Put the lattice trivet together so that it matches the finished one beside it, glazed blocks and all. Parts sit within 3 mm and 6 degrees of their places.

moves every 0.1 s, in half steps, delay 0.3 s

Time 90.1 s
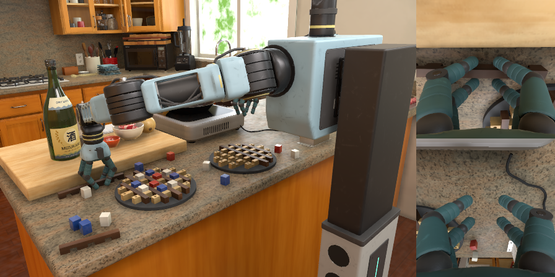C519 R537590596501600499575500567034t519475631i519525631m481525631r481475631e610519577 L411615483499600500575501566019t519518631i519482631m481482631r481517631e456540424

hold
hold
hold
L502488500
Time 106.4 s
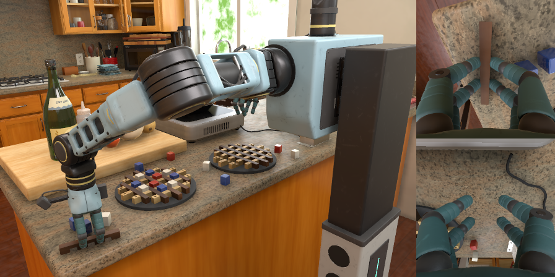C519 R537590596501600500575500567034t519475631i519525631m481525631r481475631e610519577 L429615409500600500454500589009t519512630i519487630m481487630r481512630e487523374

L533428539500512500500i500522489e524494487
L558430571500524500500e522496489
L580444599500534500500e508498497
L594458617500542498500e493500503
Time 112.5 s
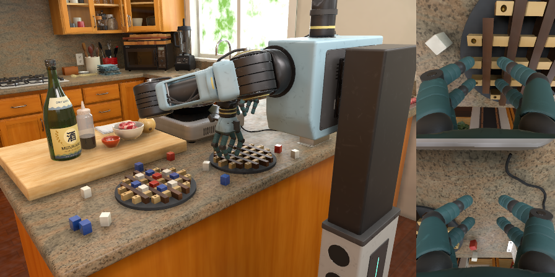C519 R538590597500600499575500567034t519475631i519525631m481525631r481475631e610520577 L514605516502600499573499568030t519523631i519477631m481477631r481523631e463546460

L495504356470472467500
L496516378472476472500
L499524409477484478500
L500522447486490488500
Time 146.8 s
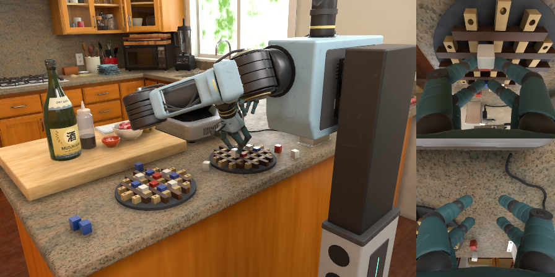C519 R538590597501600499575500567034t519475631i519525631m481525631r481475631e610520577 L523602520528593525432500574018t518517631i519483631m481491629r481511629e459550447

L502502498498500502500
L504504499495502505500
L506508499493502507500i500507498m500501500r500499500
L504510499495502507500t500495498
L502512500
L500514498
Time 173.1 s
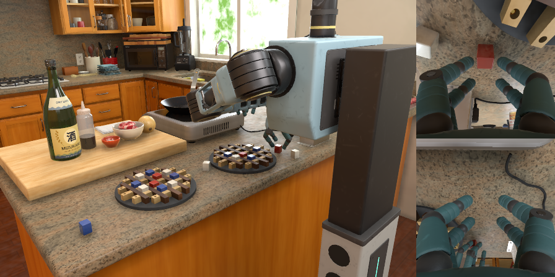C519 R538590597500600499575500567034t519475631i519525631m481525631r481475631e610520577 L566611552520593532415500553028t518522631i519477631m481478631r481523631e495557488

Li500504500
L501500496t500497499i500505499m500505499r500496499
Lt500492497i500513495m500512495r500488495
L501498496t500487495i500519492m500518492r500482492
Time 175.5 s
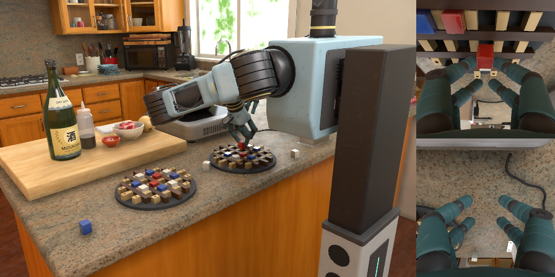C519 R538590597500600499575500567034t519475631i519525631m481525631r481475631e610520577 L531601540528593526432500573018t518516631i519482631m481489629r481512629e468552466

L500510502t500495498i500509497m500500499r500500499
L500512500496500499500t500496499i500507498m500497501r500503501
L500514498t500497499i500505498m500496501r500504501
L501514496i500505499m500496502r500504502
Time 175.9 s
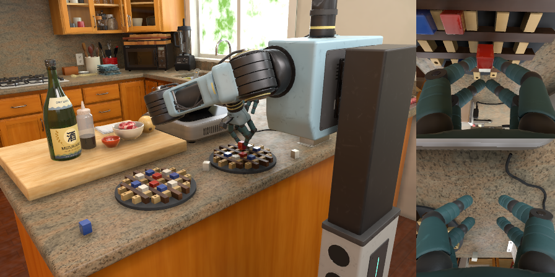C519 R538590597500600499575500567034t519475631i519525631m481525631r481475631e610520577 L531602540527593524432501573018t518516631i519482631m481492628r481508628e469552467

L501514496t500497499i500504499m500497501
L501512496i500505498
L500512498i500506498
L500510498
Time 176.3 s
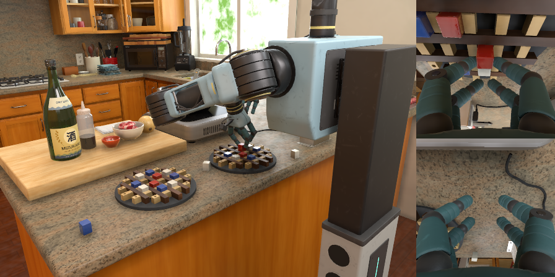C519 R538590597500600499575500567034t519475631i519525631m481525631r481475631e610520577 L531605540528594522432503573019t518516631i519481631m481489629r481511629e469553467

Lm500501499r500500499
Lt500496499i500507498r500499499
hold
Lt500495498i500509497m500503499r500497499
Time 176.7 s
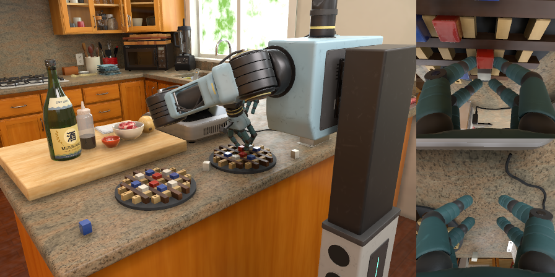C519 R538590597500600499575500567034t519475631i519525631m481525631r481475631e610520577 L531607540528594522432503573019t518516631i519481631m481488630r481512630e470554467

Lt500494498i500510497m500503499r500496499
Lt500497500i500505499m500501500r500498500
L500498498t500500501i500499500m500499500r500502500
L500496498t500503500i500498500m500496501r500505501
L500496498t500505500i500496500m500494501r500507501
L500486498t500508499i500494499m500490501r500510501
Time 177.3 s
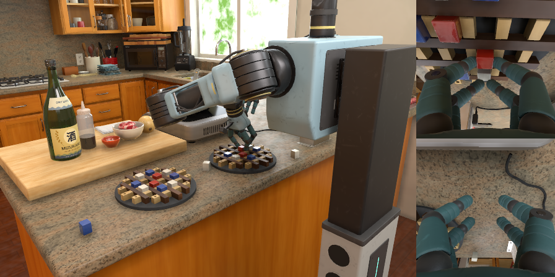C519 R538590597500600499575500567034t519475631i519525631m481525631r481475631e610520577 L531607540527594522432503573019t518516631i519481631m481491628r481509629e470554467

L500468498t500506500i500495500m500490501r500509501
L492450489500508500500t500503500i500498500m500492501r500508501
L477438476498520500500m500495501
L454446457499540496500m500497501
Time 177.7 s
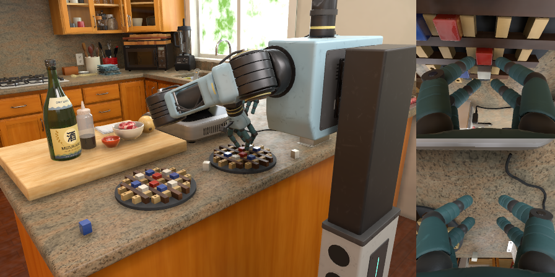C519 R538590597500600499575500567034t519475631i519525631m481525631r481475631e610520577 L531606540527594522432503573027t518521631i519478631m481485629r481515630e469554467

L431472435499560494500m500498501
L413498420499574490500
L404514411502582486500
L402518411505584482500m500499500
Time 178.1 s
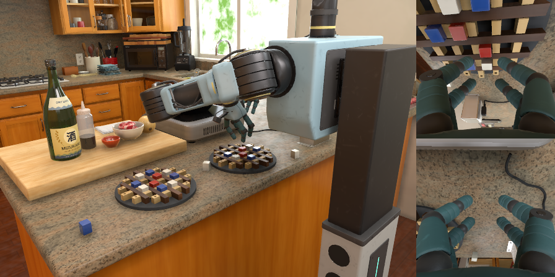C519 R538590597500600499575500567034t519475631i519525631m481525631r481475631e610520577 L526596536531593517443504582032t518524631i519475631m481477631r481523631e466550465

L404520409507582479500
L415522419507574477500
L433532435507558481500
L454530457504540486500
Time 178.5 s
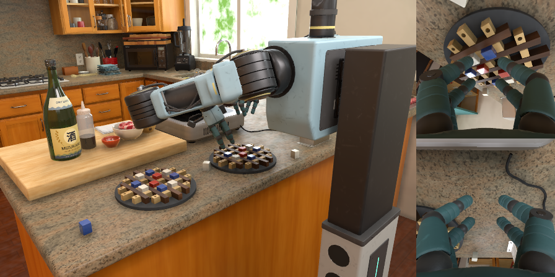C519 R537590597500600499575500567034t519475631i519525631m481525631r481475631e610520577 L510598521543590501488505599032t518524631i519476631m481476631r481523631e460549450

L477522476
L492508489500508498500
hold
hold
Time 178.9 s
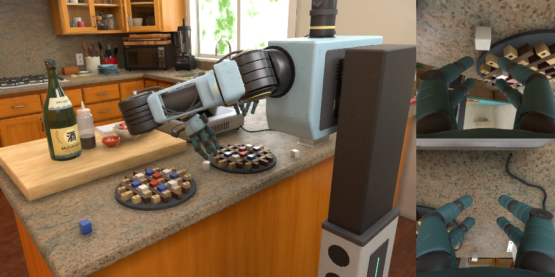C519 R537590597500600499575500567034t519475631i519525631m481525631r481475631e610520577 L498603511551585489521500598032t518524631i519476631m481476631r481523631e458550442

hold
hold
L502514500
L504530501500502500500
L504538499
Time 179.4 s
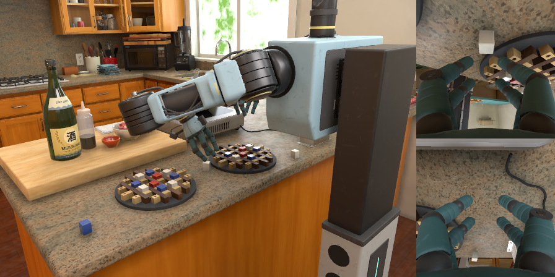C519 R538590597501600499575500567034t519475631i519525631m481525631r481475631e610520577 L498603510551585488523500597032t518524631i519476631m481476631r481523631e458551441

L502534498
L500520498
hold
hold
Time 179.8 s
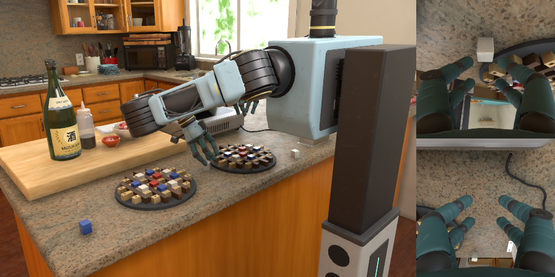C519 R538590597501600499575500567034t519475631i519525631m481525631r481475631e610520577 L498608510551585487524500597032t518524631i519476631m481476631r481523631e459552442

hold
Lt500495500i500505500m500505500r500496500
hold
Lt500495500i500505500m500505500
Lt500495500i500505500m500505500r500496500
Li500504500m500504500r500496500
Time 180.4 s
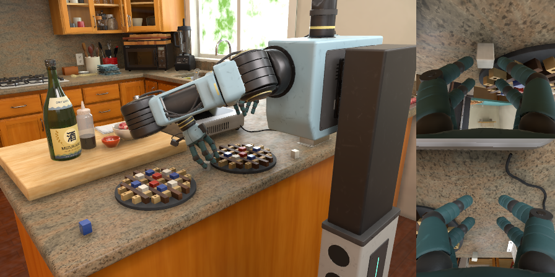C519 R538590597501600499575500567034t519475631i519525631m481525631r481475631e610520577 L498610510551585487524500597031t518523631i519476631m481476631r481523631e459553442

Lt500496499i500506498m500506498r500495499
Lt500491496i500515494m500513495r500487495
Lt500487494i500521491m500519492r500482492
L502498498t500489495i500518492m500513494r500487494
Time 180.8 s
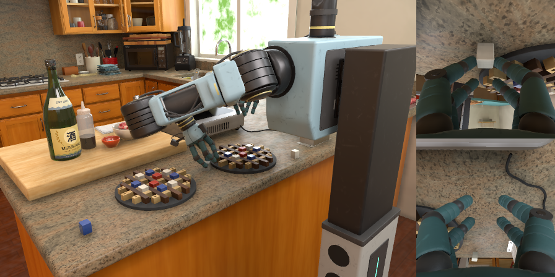C519 R538590597501600499575500567034t519475631i519525631m481525631r481475631e610520577 L498610510551585487524500597020t518517631i519481631m481482631r481518631e459553442

L502488498t500489496i500518493m500507497r500493497
L504474499t500490497i500517494m500504499r500496499
L512448502500494500500t500491497i500516494m500503499r500497499
L525424506500484502500r500497499
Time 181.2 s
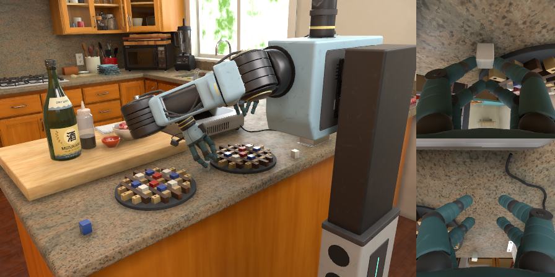C519 R538590597501600499575500567034t519475631i519525631m481525631r481475631e610520577 L498610510551585487524500597017t518516630i519483631m481494627r481507626e459553442

L555412514499466506500t500492497i500514495m500502499r500498499
L583412524499448510500t500492498i500513496m500501500r500499500
L607426530501436508500t500493498i500512496r500500501
L616446533501430506500m500499500
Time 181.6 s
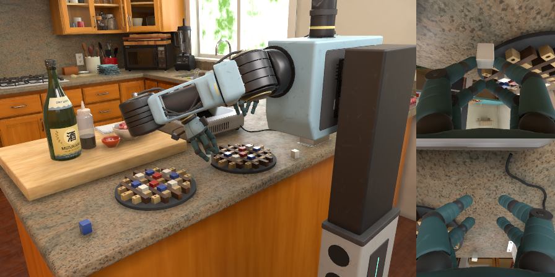C519 R537590597501600499575500567034t519475631i519525631m481525631r481475631e610520577 L500602511551585489521500598017t518516630i519483631m481494627r481507627e459551441

L618472536502426500500t500494498i500511496m500499500r500501500
L618498536503426496500t500495498i500509497m500498500r500502500
L616528535505426493500t500495499i500508498m500497501r500503501
L611548531505430491500e531542551
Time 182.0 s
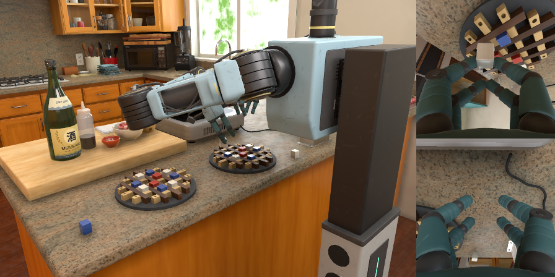C519 R538590597501600499575500567034t519475631i519525631m481525631r481475631e610520577 L516589516547588506486500599017t518516631i519482631m481493628r481508628e458548444

L588560523505446491500t500494498i500510497m500500501r500500501e531546537
L559560513505466493500m500501500r500499500e525542520
L530544504503484494500t500495498i500509497m500501500r500500499
Lt500496499i500508497m500498500r500502500
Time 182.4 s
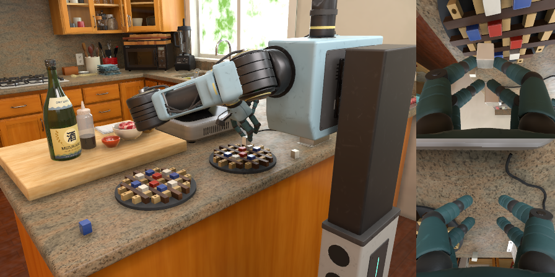C519 R538590597501600499575500567034t519475631i519525631m481525631r481475631e610520577 L536592523541587527445500584018t518516631i519482631m481491628r481510629e461552452

L500508498t500497499i500507498m500497501r500503501
hold
L500502498t500495498i500508497m500499500r500500501
L502502498500498502500t500494498i500510497m500502499r500498499
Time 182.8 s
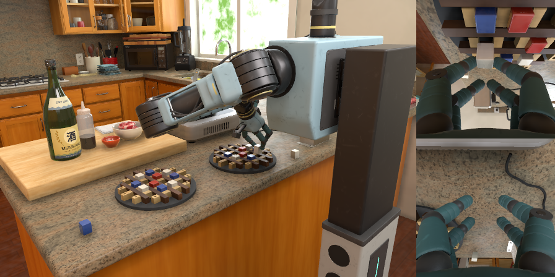C519 R538590597500600499575500567034t519475631i519525631m481525631r481475631e610520577 L543600525540585535433501574018t518516631i519482631m481491629r481510628e465557455

L502504500497498504500m500503499r500497499
L502506502495496507500t500494498i500511496m500503499
L502510502r500498499
L502512500
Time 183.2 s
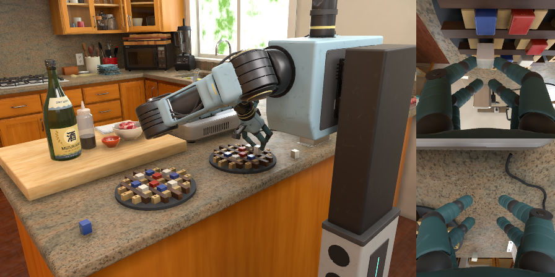C519 R538590597500600499575500567034t519475631i519525631m481525631r481475631e610520577 L543601525540585535433501574018t518517631i519482631m481489629r481512629e465558455

L502514498500500502500i500509497r500500499
L501514496
L501514496m500499500r500501500
L500512498
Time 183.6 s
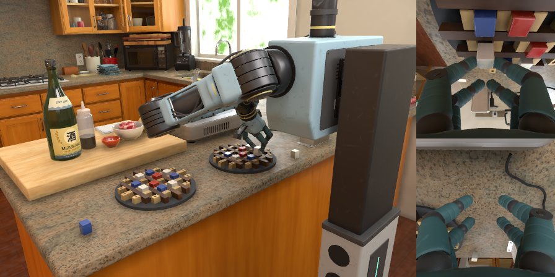C519 R538590597500600499575500567034t519475631i519525631m481525631r481475631e610520577 L543602526536587534432500573018t518517631i519483631m481492628r481509628e466558457

L500512498
L500512498t500493498i500511496m500501500r500499500
L501510496m500502499
Li500512496r500498500
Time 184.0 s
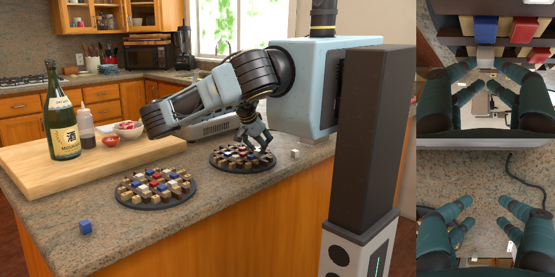C519 R538590597500600499575500567034t519475631i519525631m481525631r481475631e610520577 L543605526536587534432500573018t518517631i519482631m481492628r481509628e467559457

Li500511497r500499500
hold
L500500498
Lt500494498i500509497m500499501r500501500
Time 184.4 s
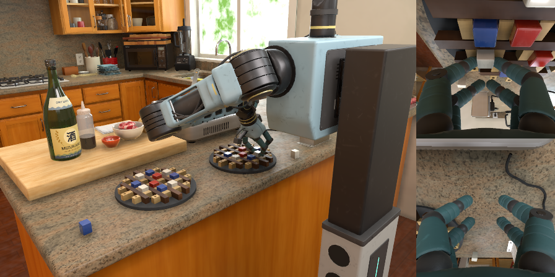C519 R538590597500600499575500567034t519475631i519525631m481525631r481475631e610520577 L543606526536587534432500573017t518517631i519483631m481492628r481509628e467560456

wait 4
L500498498t500495498i500508497
L500496498t500498499i500503499
L500494498t500501500i500499500m500499500r500501500
L500490498t500503500i500497500m500497500r500503500
L501478496t500505500i500495500m500495500r500505500
L497460495t500507500i500493500m500489502r500510502
L482440487t500504500i500496500m500489502r500511502
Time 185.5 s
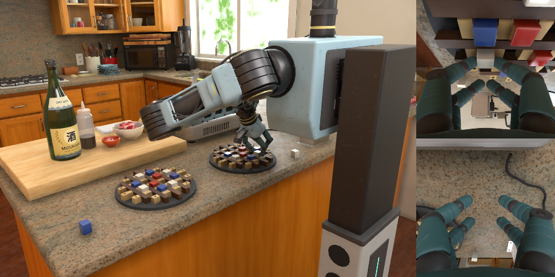C519 R538590597500600499575500567034t519475631i519525631m481525631r481475631e610520577 L543606526536587533432500573019t518518631i519482631m481491628r481509628e467560457

L457428475m500490502r500509502
L422438456498500502500r500506502
L392456440m500496501r500504501
L371472428497500504500
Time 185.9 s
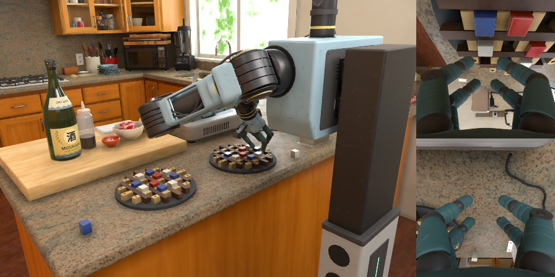C519 R538590597500600499575500567034t519475631i519525631m481525631r481475631e610520577 L542600525536587534432500573032t518524631i519476631m481483630r481517629e465557457

L366480424
L364484423497502504500
L366484424495502503500
L366486422
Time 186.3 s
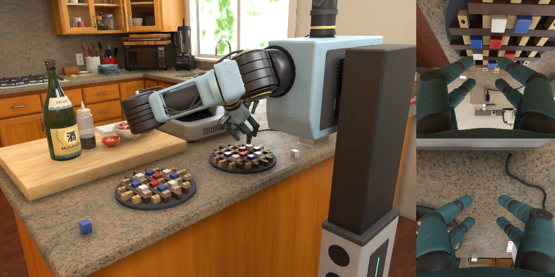C519 R538590597500600499575500567034t519475631i519525631m481525631r481475631e610520577 L526591517535588533432500573032t518524631i519476631m481477631r481523631e458550440

L367490418495500503500
L369494412
L372496408497500504500
L377500403497500504500
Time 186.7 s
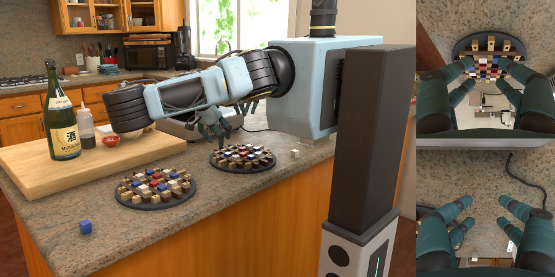C519 R537590596500600499575500567034t519475631i519525631m481525631r481475631e610520577 L502588504534589532432500573032t518524631i519476631m481476631r481524631e457540415

L380506397495500503500
L384510394495500503500
L389514391495500503500
L394518385495500503500e539476455
